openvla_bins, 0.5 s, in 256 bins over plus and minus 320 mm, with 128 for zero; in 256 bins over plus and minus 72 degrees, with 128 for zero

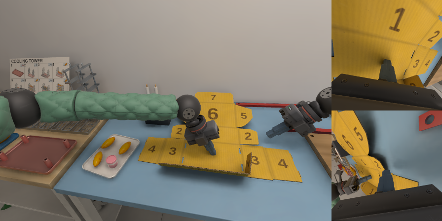R 392 88 650, -60 57 56, 76 61 20, 0. L 174 152 646, 50 77 40, 84 -32 -45, 0. Camera 1310, -9 -83 -55

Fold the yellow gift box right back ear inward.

111 128 132 127 129 126 0 128 128 128 128 128 128 0
